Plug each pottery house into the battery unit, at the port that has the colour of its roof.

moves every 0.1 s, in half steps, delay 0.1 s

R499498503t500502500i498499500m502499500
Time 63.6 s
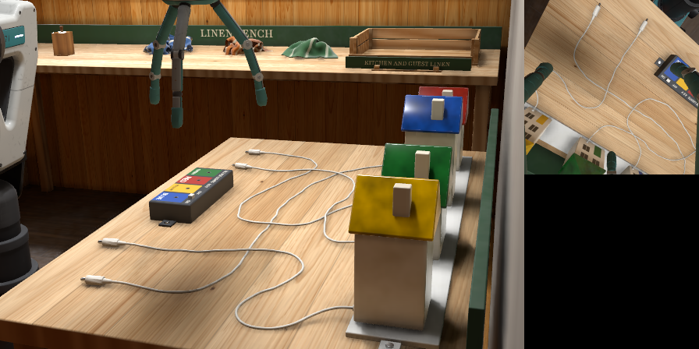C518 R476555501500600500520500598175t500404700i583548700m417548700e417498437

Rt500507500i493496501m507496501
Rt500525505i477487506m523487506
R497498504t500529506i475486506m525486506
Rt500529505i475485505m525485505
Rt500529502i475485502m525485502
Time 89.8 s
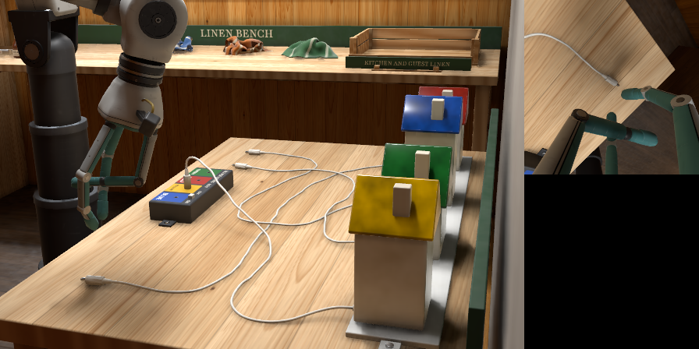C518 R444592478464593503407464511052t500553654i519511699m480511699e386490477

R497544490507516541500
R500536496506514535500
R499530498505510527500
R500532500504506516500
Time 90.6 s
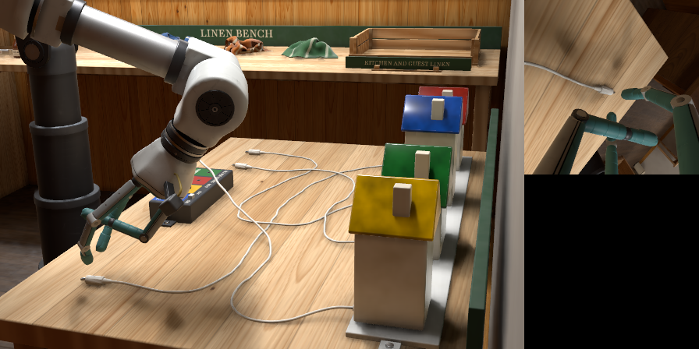C518 R442604477440579514423439517052t500553654i519511699m480511699e405504484

hold
hold
R497514504
R498528505499498498500
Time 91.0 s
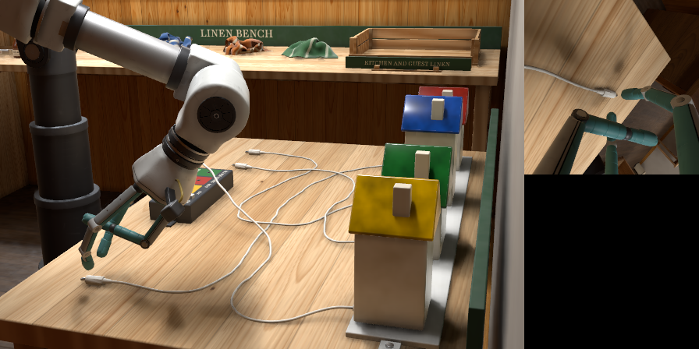C518 R443605477440579514423439518052t500553654i519511699m480511699e405505484

R498536505
R498532505
R499522503
R496516502
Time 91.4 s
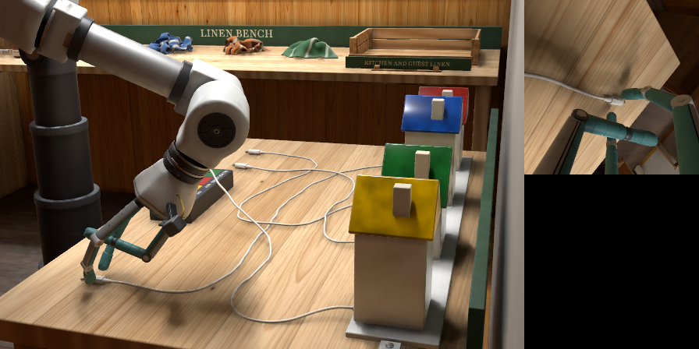C518 R442612477440579513423439517052t500553654i519511699m480511699e407508486

hold
hold
hold
R499496503
hold
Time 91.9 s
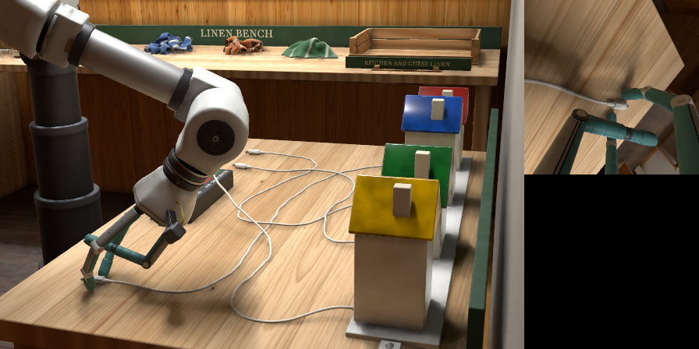C518 R442613477441579513423439517052t500553654i519511699m480511699e407509486

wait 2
Ri490495501m510494500
Ri482490494m518490494
Ri483490494m518490494
Ri483490493m517490493
Ri482492492m518492492
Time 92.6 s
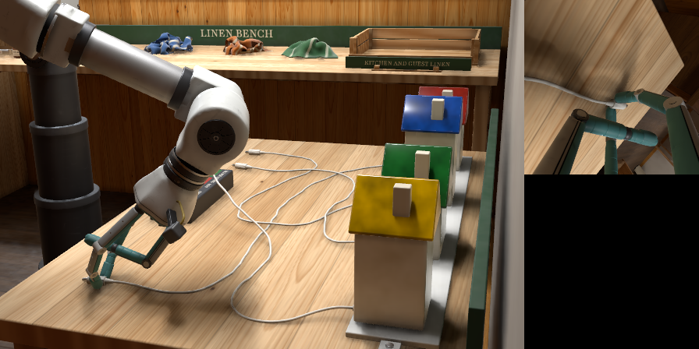C518 R442613477441579513423439517038t500553654i511504697m489504697e407509486

Ri481494492m519494492
hold
Ri482496493m518496493
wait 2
R499490503
R499480503
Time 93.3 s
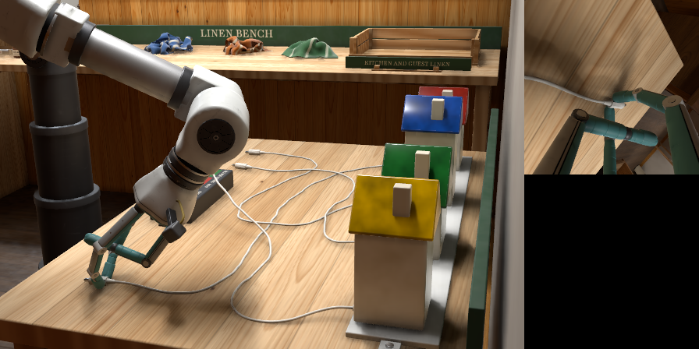C518 R442613477440579513423439517037t500553654i510502697m490502697e407508486

R499464503
R497454504
R497462504
hold
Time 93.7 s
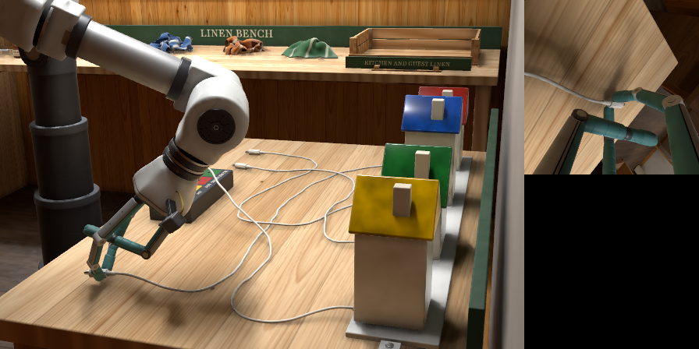C518 R442609477441579513423439517029t500553654i505501695m495501695e406506485

hold
hold
hold
Ri515511505m485511505
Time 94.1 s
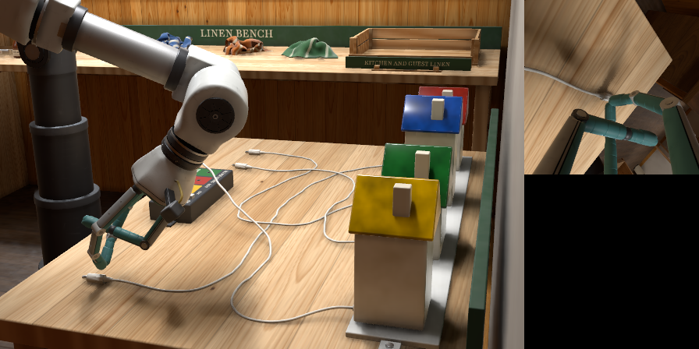C518 R442606477441579513423439517028t500553654i504500694m496500694e405505484

hold
hold
hold
hold
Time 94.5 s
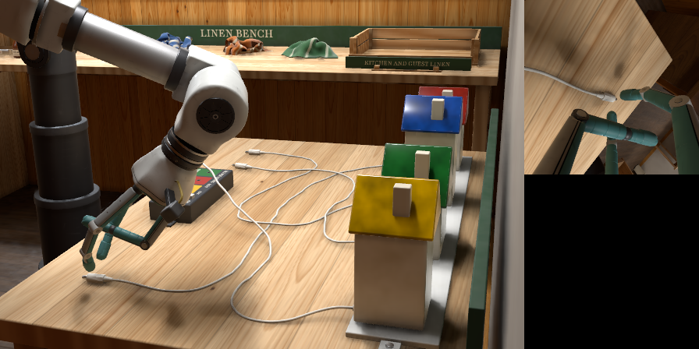C518 R442606477441579513423439517051t500553654i518510699m482511699e405505484

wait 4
R499510507500502500500
R499524512500504500500
R499532512
R497530508
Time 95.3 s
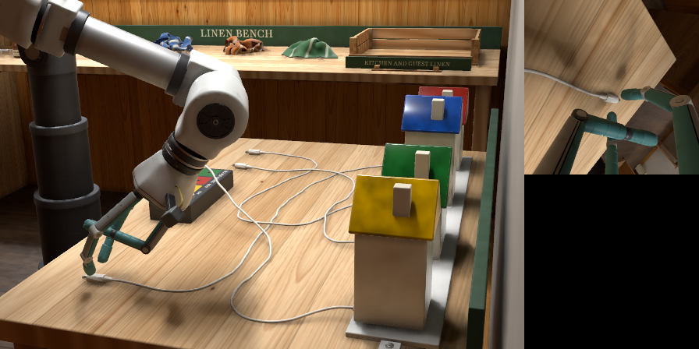C518 R443609478441579514423439518052t500553654i519511699m481511699e405506485

R497522504500502500500
R497514504
R499506503
hold
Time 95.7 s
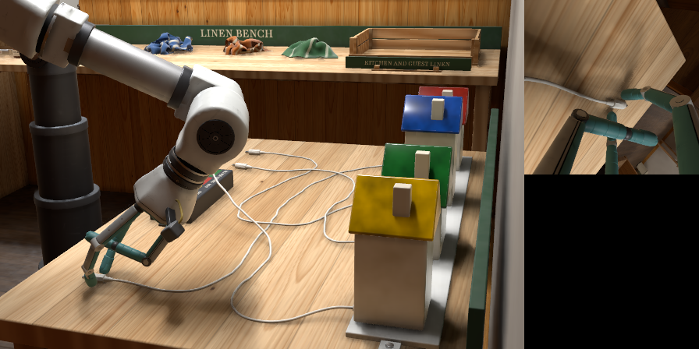C518 R442613478441579515423439519052t500553654i519511699m481511699e407509486

hold
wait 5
Ri483490494m517490494
hold
Ri483490494m517490494
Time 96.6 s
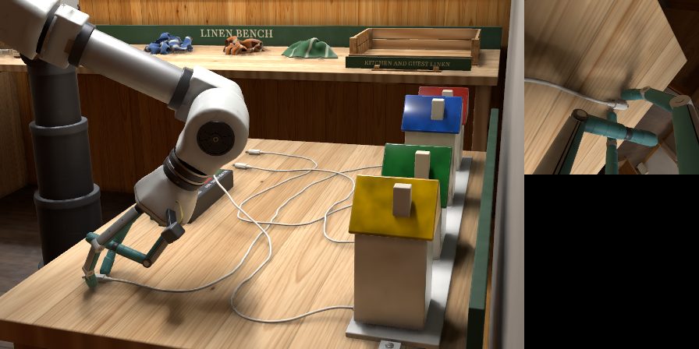C518 R443613478441579515423439519040t500553654i511506697m488506697e407509486

Ri482492492m517491492
Rm518493493
Ri483495493
R499498503m518497494
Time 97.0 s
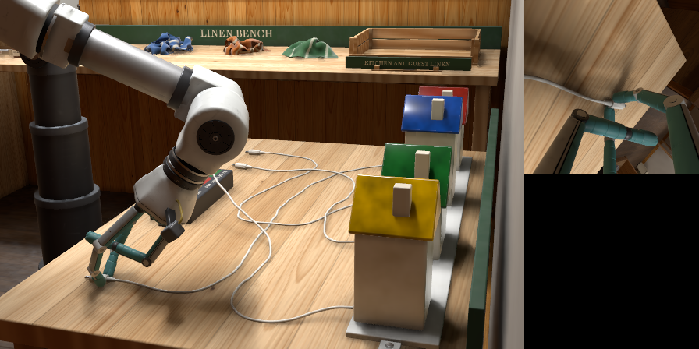C518 R442613478441579515423439519037t500553654i510502695m489502696e407509486

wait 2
R498488501
R498478501
R499462503
R497456504
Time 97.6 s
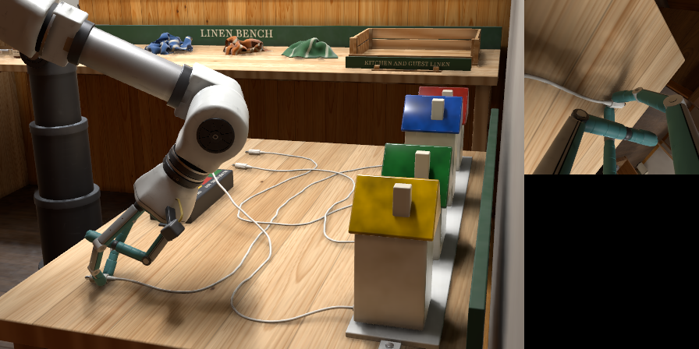C518 R442611478441579515423439519036t500553654i510501695m490502696e406507485

R497464504
R496478502
hold
hold
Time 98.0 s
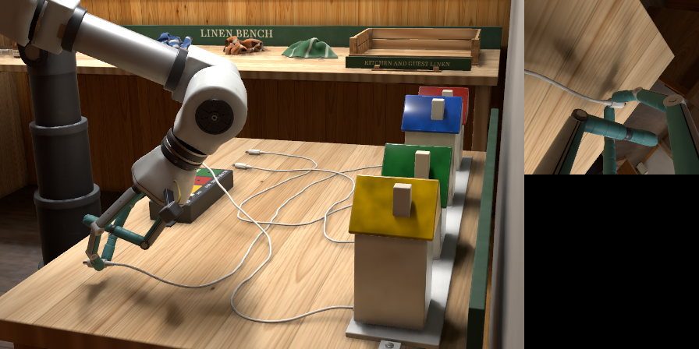C518 R442606478441579515423439519036t500553654i510501695m490502696e404505484

hold
R500476504499498489500e478474487
R500454504499494476500
R500440504499492462500
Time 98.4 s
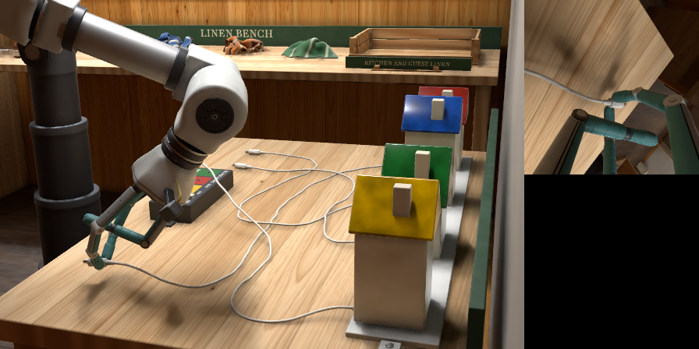C518 R443606478441580515423440519036t500553654i510501695m490502696e404505484

R499444507501490457500
R504448509500490455500
R512450510502492454500
R518450513501492453500
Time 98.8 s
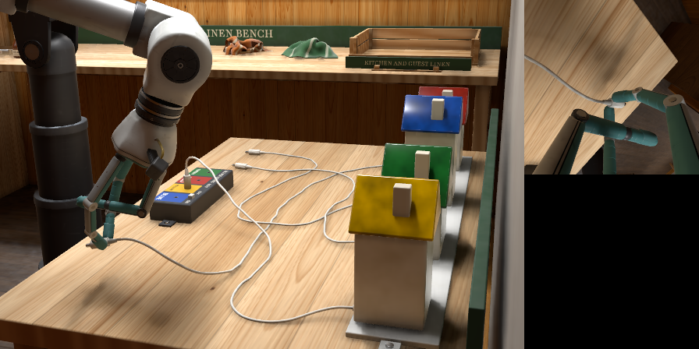C518 R444597478461591511410459515036t500553654i510501695m490502696e389493478

R521452516501492453500
R526454521501492453500
R532458524502492454500
R538460530502494454500
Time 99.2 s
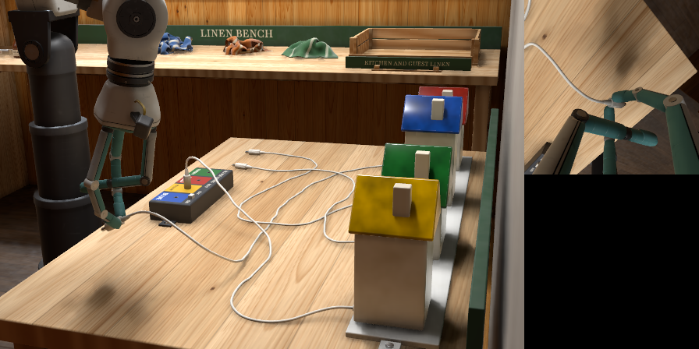C518 R451589481489599510401489509036t500553654i510501695m490502696e372480476

R544464534501494453500
R550468537501494453500
R555472542501494453500
R560476548501496453500
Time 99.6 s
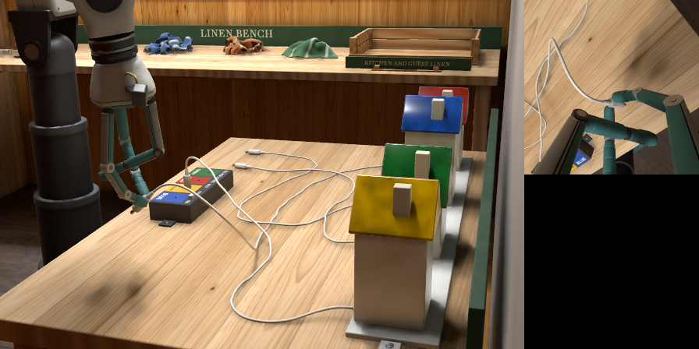C518 R459584485513599510401512506036t500553654i510501695m490502696e366474477

R565478554501498453500
R569482566499498453500
R569482575499498453500
R559486587498500456500
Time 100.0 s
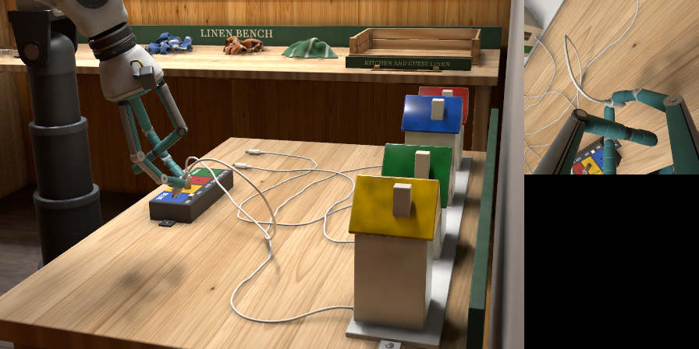C518 R472580493538592511408538504036t500553654i510501695m490502696e363471478

R546490596498502461500
R531492605498502465500
R512496613497502468500
R497496618496502470500
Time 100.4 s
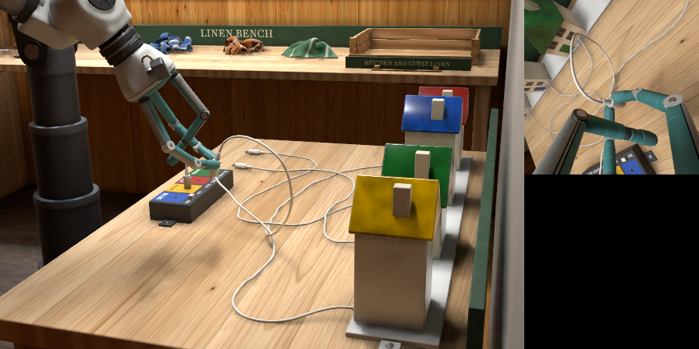C518 R482578510560580508420560504036t500553654i510501695m490502696e365476477

R479498627496502475500
R467498631495504478500
R458500631497504481500
R453502629496502484500
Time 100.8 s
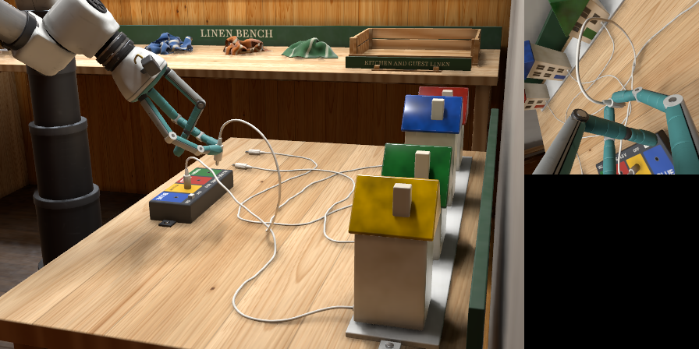C518 R479578531570571505429570503036t500553654i510501695m490502696e368485477

R450504628497502486500e531574509
R452510627496502487500e540590513
R456522627496502488500
R464536621497502490500
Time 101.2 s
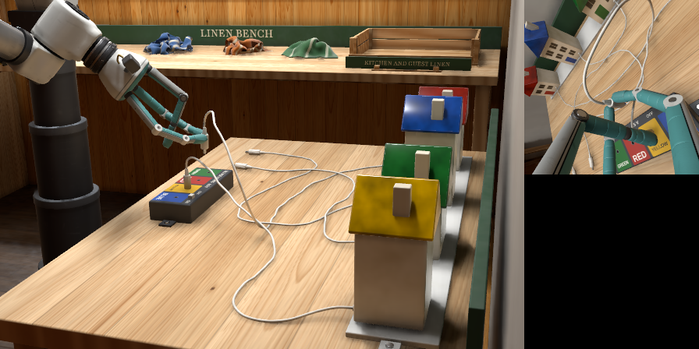C518 R472579552576565503435576503036t500553654i510501695m490502696e376501480

R474560600
R484576571
R493578539499500498500
R497564517
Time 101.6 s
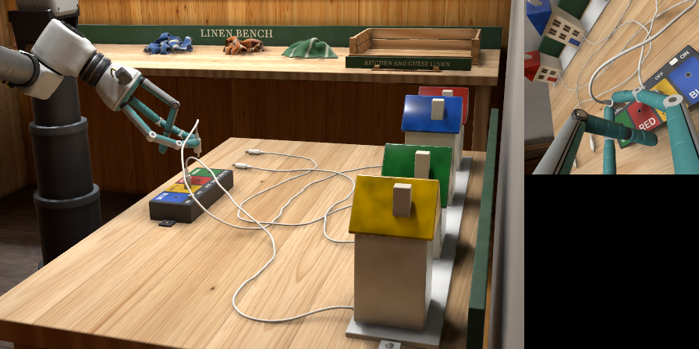C518 R468589567578562501438578503036t500553654i510501695m490502696e382519488

R498538505
R499516503
hold
hold
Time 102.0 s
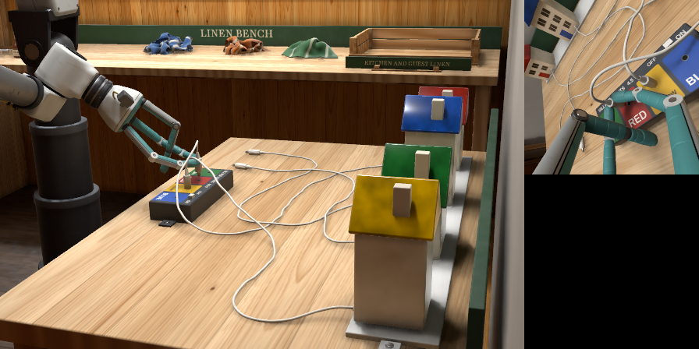C518 R468596568579562501438579503036t500553654i510501695m490502696e382521489

hold
R498500501
R497502499499500503500
R496504497
R499506498
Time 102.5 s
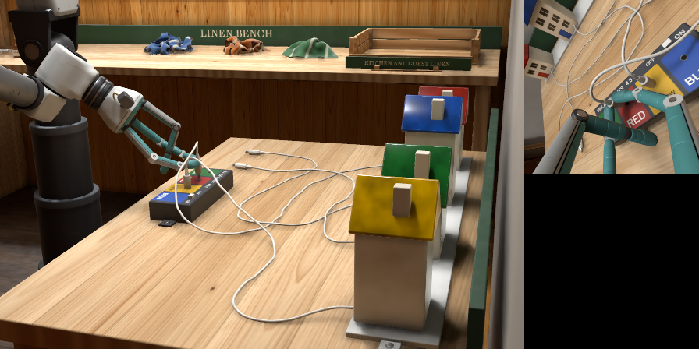C518 R468597568578562501438578503036t500553654i510501695m490502696e382521489

R498510501
R499512503
R497514504
R496516502
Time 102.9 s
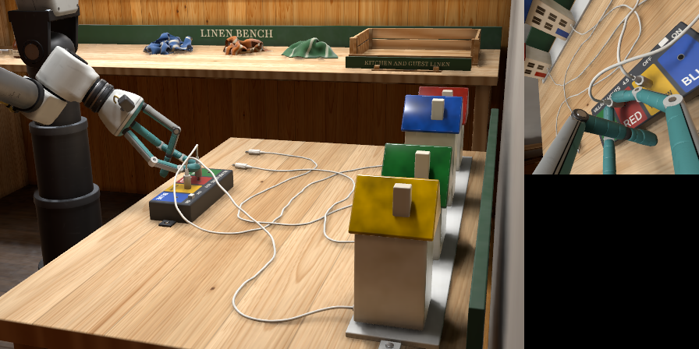C518 R467598568578563501437578503036t500553654i511500695m490501696e382521489

R496518502
R495520503
hold
hold
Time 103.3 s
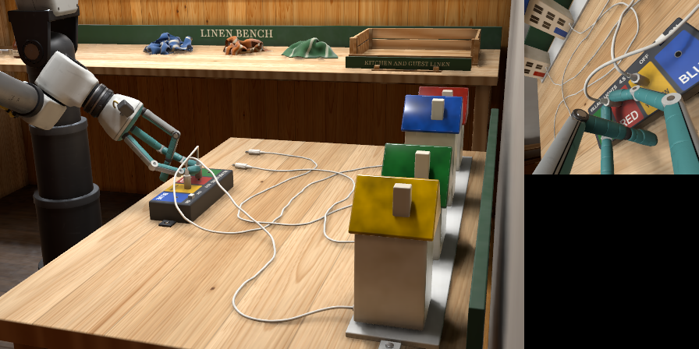C518 R467600568578562501438578503037t500553654i510496694m490497695e382522489

R500502500
R501496502
R503494501
hold
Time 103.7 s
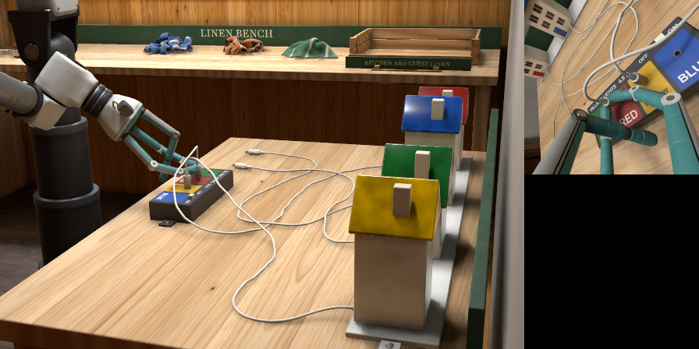C518 R467600568578562501438578503037t500553654i510496694m490497695e382522489

hold
hold
Ri509505500m491505500
Ri507504498m493504498
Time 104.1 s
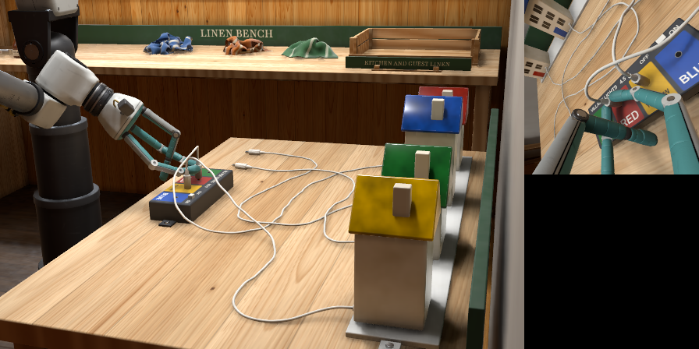C518 R467600568578563501437578503037t500553654i510497694m490498695e382522489

Ri507504498m493504498
Ri507506501m493506501
Ri501506504m498505504
Ri496504504m503504504
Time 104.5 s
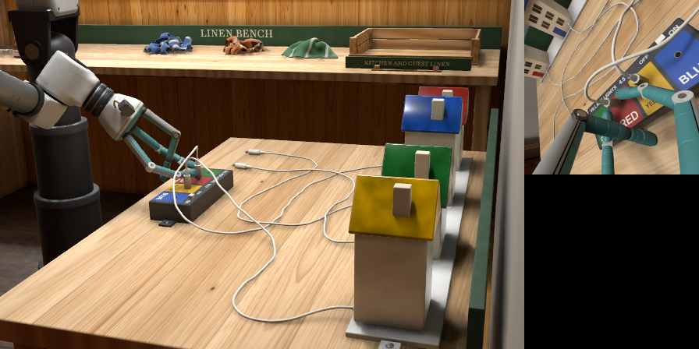C518 R467600568578563501437578503049t500553654i519504693m481505694e382522489

Ri495502503m505502503
Ri498502503m503501502
Rm501501502
Ri500501502
hold
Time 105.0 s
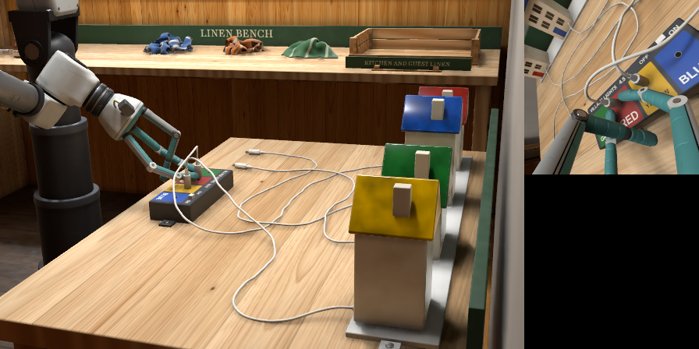C518 R467600568578563501437578503047t500553654i516509699m484508700e382522489

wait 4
R499500503
hold
hold
hold
R502488504
R502478504
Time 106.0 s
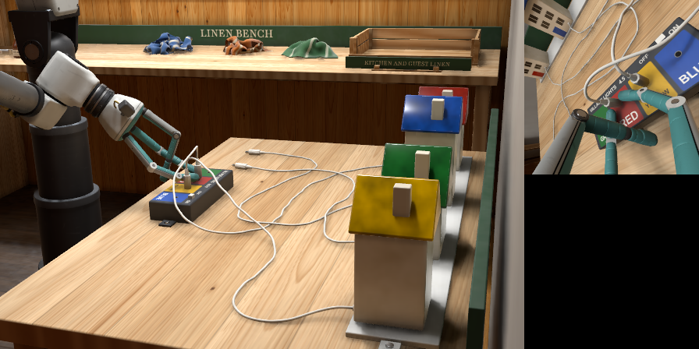C518 R467600568578563501437578503046t500553654i515509700m484508700e382522489

R504470503
R504470503
R504478503
hold
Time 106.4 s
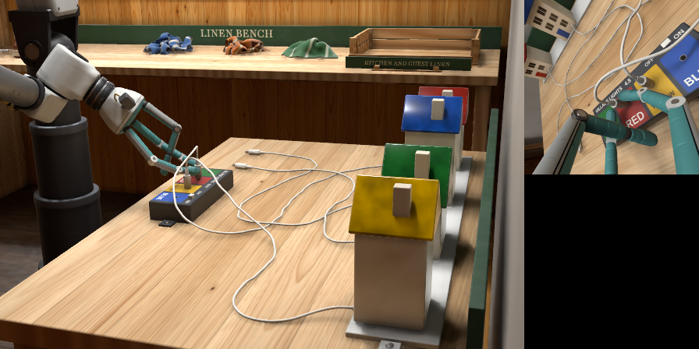C518 R468596568578563501437578503046t500553654i515509700m484508700e382521489

hold
hold
Ri495497500m503499501
Ri493496498m507496498
Ri493496498m507496498
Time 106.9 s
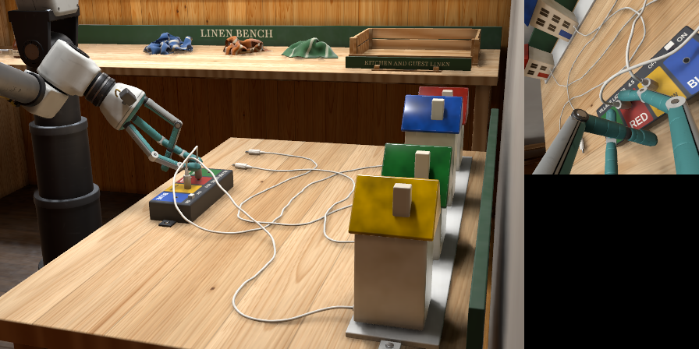C518 R468595568578563501437578503045t500553654i515508700m485508700e382521489

Ri493496497m508496497
Ri494497499m506497499
Ri493497498m506497498
Ri493498498m507497498
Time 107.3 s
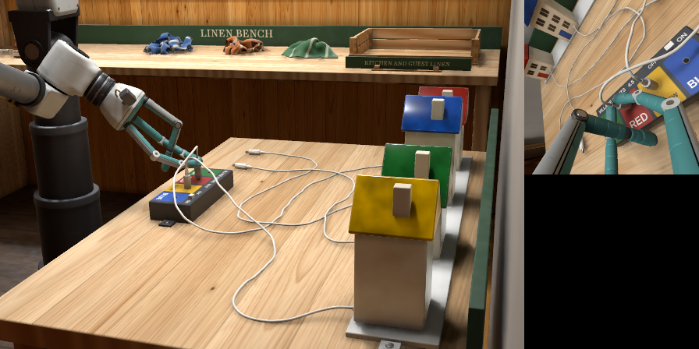C518 R468595568578563501437578503035t500553654i508504698m492504698e382521489

Ri491498497m509497497
Ri491499497m509498497
Ri490499497m509498497
Ri490500497m510499497
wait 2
R496504502
R496510502
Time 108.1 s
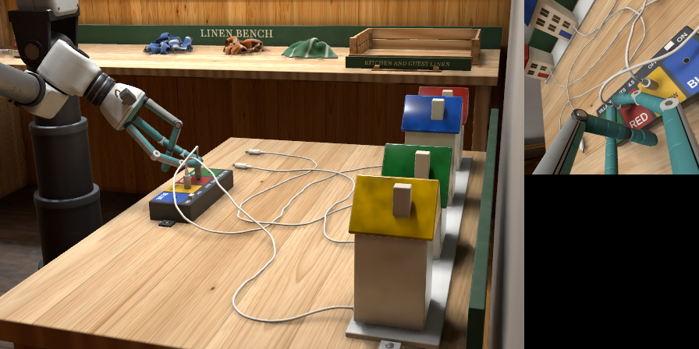C518 R468595568578563501437578503034t500553654i507504698m492504698e382521489

R495514503
R495516503
R494516501i491504498m507502498
R494518501i492506499m506504499
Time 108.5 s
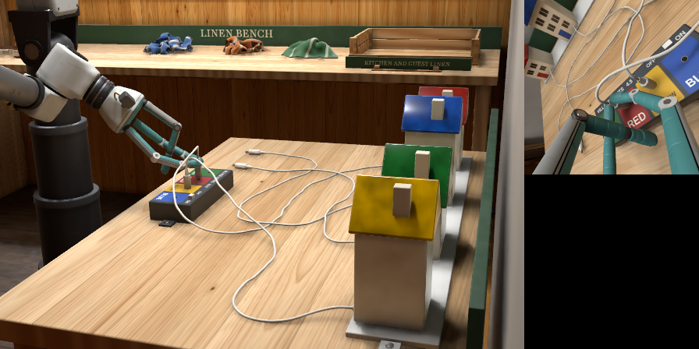C518 R468597568578562501438578503033t500553654i507498697m492499697e382521489

R494520501i494507500m506506500
R494522501i496508501m506507500
Ri499506501e504496498
hold
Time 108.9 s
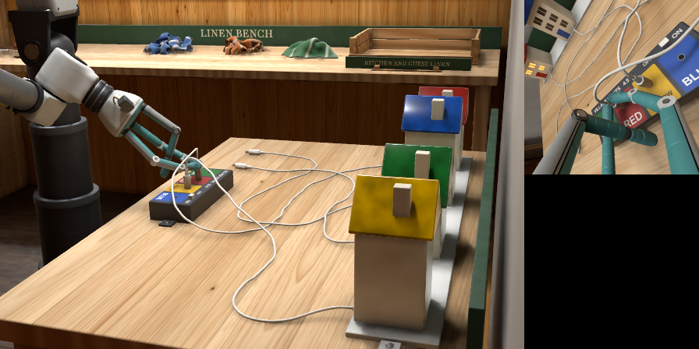C518 R467598568579562501438579503033t500553654i507497696m492498697e382522489

hold
hold
hold
R498504501
R500496500
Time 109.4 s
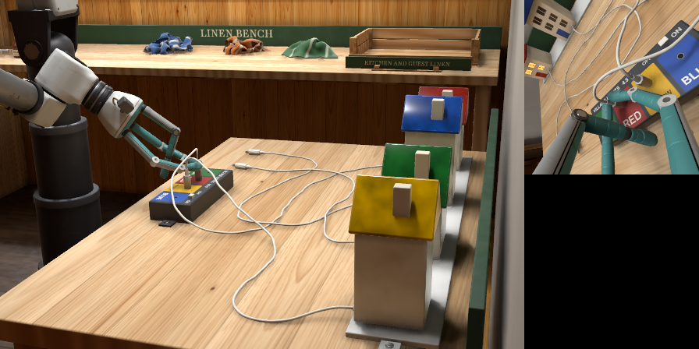C518 R467598568579562501438579503034t500553654i508496696m493497697e383522489

R502490499
R503486501
Ri496503500m506504499
R500494500i496499499m507501498
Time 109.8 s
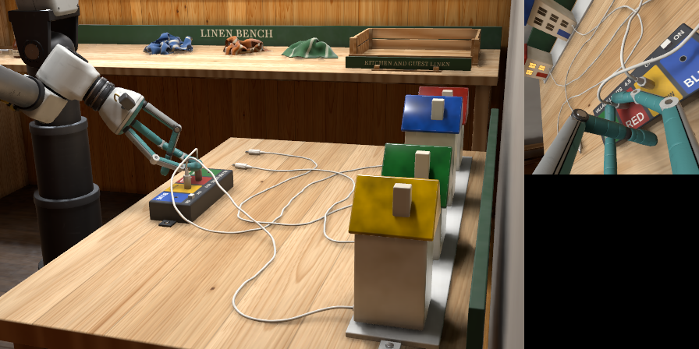C518 R468597568578563501437578503034t500553654i508503698m492503698e383521489

R498496501i496499499
Rm506501499
Ri496500499m505501499
hold
Ri503502499m497502499
Ri504501499
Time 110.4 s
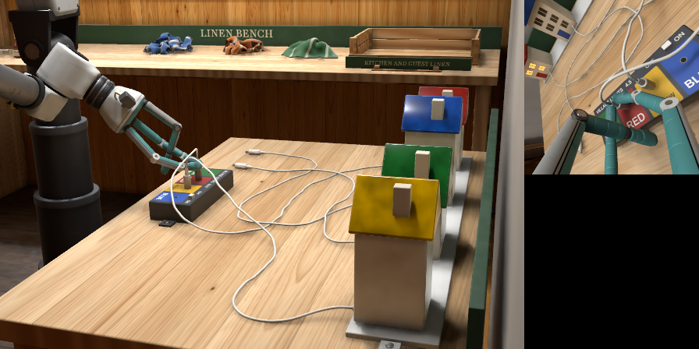C518 R468597568578563501437578503034t500553654i508503698m492504699e383521488

Rm497502499
Ri504502500m497502499
Ri505504501m495503501
Ri506505502m494504502
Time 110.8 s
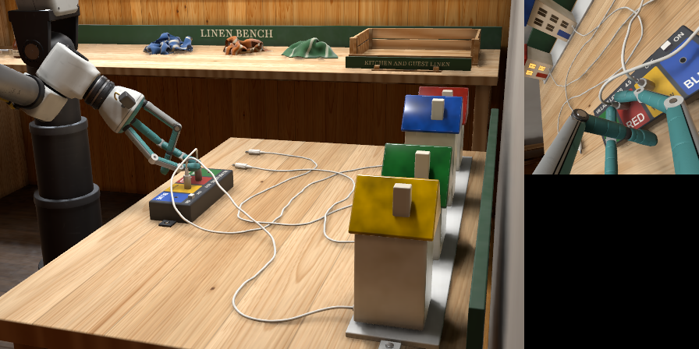C518 R468597567578563501437578503041t500553654i513505697m488506697e382520488

Ri506505502m494504502
Ri503503501m496503501
hold
hold
